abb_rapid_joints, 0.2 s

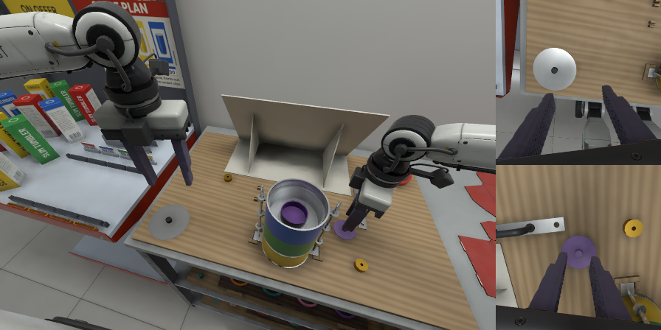R joints 101 37 -115 100 -84 70 -13, 466 -179 69, 0 0 -100, -95 30 0, 32. L joints 113 57 -101 118 -75 92 72, 389 239 210, 0 -1 -100, 21 -98 1, 66. Torso joints 359. Base. Head 13 45. Camera 149 18 531, 69 15 -71, 22 -98 0
T_ROB_R: MoveAbsJ [101.4,37.2,-115.4,99.8,-83.8,70.3,-12.9], vmax, fine, tool0;
T_ROB_R: g_MoveTo 31.9;
T_ROB_L: MoveAbsJ [113.0,56.9,-100.6,117.8,-74.6,91.8,72.4], vmax, fine, tool0;
T_ROB_L: g_MoveTo 66.5;
Set_torso [359.0];
Set_base [0.0,0.0,0.0];
Set_head [12.6,45.0];

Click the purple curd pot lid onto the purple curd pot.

T_ROB_R: MoveAbsJ [101.4,37.1,-115.4,99.7,-83.8,70.4,-13.0], vmax, fine, tool0;
T_ROB_L: MoveAbsJ [111.9,63.9,-104.4,118.8,-79.1,90.3,66.1], vmax, fine, tool0;
